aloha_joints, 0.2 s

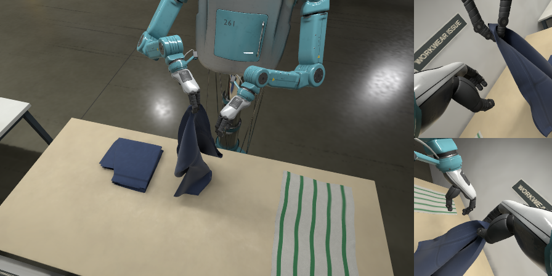R joints 26 30 -31 120 38 -70 8, 449 -99 1347, 20 16 -97, 75 61 26, 0, tips 15 45 121, 16 58 125, 4 58 125. L joints 27 16 -47 107 8 -66 29, 469 17 1277, 23 -11 -97, -87 42 -26, 36, tips 15 -21 124, 21 -72 125, 4 -72 125. Torso joints 710. Base. Camera 1018 78 1951, -59 -13 -80, -23 97 1
[0.472, 0.285, -0.822, 1.873, 0.145, -1.150, 0.512, 0.37, 0.015, -0.021, 0.124, 0.021, -0.072, 0.125, 0.004, -0.072, 0.125, 0.459, 0.519, -0.541, 2.099, 0.664, -1.225, 0.146, 0.00, 0.015, 0.045, 0.121, 0.016, 0.058, 0.125, 0.004, 0.058, 0.125, 0.710, 0.000, 0.000, 0.000]

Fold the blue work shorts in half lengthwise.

[0.470, 0.290, -0.817, 1.877, 0.153, -1.144, 0.512, 0.39, 0.015, -0.020, 0.124, 0.021, -0.074, 0.125, 0.004, -0.074, 0.125, 0.460, 0.519, -0.541, 2.100, 0.665, -1.226, 0.147, 0.00, 0.018, 0.066, 0.110, 0.019, 0.038, 0.116, 0.005, 0.049, 0.120, 0.710, 0.000, 0.000, 0.000]
